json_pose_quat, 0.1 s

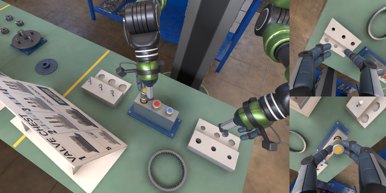R 539 -34 1004, -2 -3 -100, -71 -71 3, 21, tips 0 -20 145, 12 17 147, -12 19 147. L 527 266 1002, -1 3 -100, 51 -86 -3, 33, tips 0 25 146, 12 -24 147, -12 -24 147. Base. Camera 832 112 1490, -48 -24 -84, -50 87 4
{"right": {"position": [0.539, -0.034, 1.004], "rotation": [0.015, 0.924, -0.383, -0.003], "gripper": 0.021, "thumb": [0.000, -0.020, 0.145], "index": [0.012, 0.017, 0.147], "middle": [-0.012, 0.019, 0.147]}, "left": {"position": [0.527, 0.266, 1.002], "rotation": [0.017, -0.965, -0.263, 0.000], "gripper": 0.033, "thumb": [0.000, 0.025, 0.146], "index": [0.012, -0.024, 0.147], "middle": [-0.012, -0.024, 0.147]}, "base": [0.000, 0.000, 0.000]}

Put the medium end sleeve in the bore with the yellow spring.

{"right": {"position": [0.539, -0.035, 0.997], "rotation": [0.015, 0.924, -0.383, -0.007], "gripper": 0.006, "thumb": [0.000, -0.015, 0.144], "index": [0.012, 0.013, 0.145], "middle": [-0.012, 0.014, 0.145]}, "left": {"thumb": [0.000, 0.026, 0.146], "index": [0.012, -0.025, 0.147]}}
